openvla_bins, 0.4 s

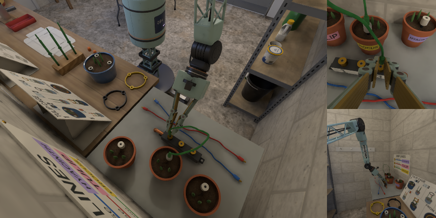R 40 83 682, -35 89 30, -84 -44 32, 13. Camera 734, -1 -52 -86

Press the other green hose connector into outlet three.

128 129 130 126 123 132 1
